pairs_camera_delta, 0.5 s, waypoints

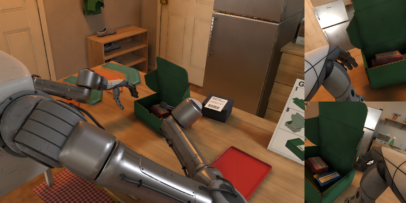R 128 63 1085, -14 53 84, 52 -68 52, 73, tips 11 5 133, 21 93 136, 10 95 135, -11 97 131. L -109 -3 1263, 43 78 45, -62 62 -48, 74, tips 11 -5 133, 25 -94 135, 7 -96 135, -12 -98 131. Base. Camera 700, 3 -86 -50

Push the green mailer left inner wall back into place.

R: position x=+4 y=+0 z=-2 rotation rx=+0.9 ry=-0.2 rz=+0.3 grip=+3 thumb thumb_x=+0 thumb_y=-1 thumb_z=+0 index index_x=+4 index_y=+4 index_z=-1 middle middle_x=-3 middle_y=+2 middle_z=+0 ring ring_x=+0 ring_y=+0 ring_z=+0 | L: position x=-1 y=+0 z=+1 rotation rx=-0.1 ry=-0.1 rz=+0.1 grip=+1 thumb thumb_x=+0 thumb_y=+1 thumb_z=+0 index index_x=+0 index_y=-3 index_z=+0 | base forward=+0 left=+0 turn_left=+0.0
